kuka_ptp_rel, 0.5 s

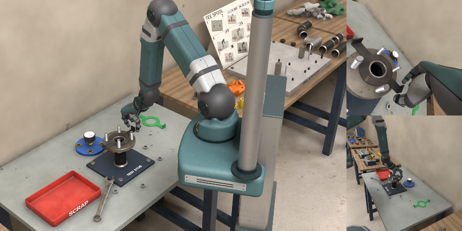R joints 39 47 125 -30 -15, 432 -295 149, -8 -14 -99, 89 -45 0, 21, tips 15 21 124, 15 72 125, 7 43 74. Torso joints 816. Base. Camera -112 1333 1333, 19 -81 -55, -97 -23 0

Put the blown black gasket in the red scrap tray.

GRIP(9.0)
SET_thumb({thumb_x -0.7, thumb_y 9.0, thumb_z 0.0})
SET_index({index_x -0.6, index_y -9.6, index_z -0.3})
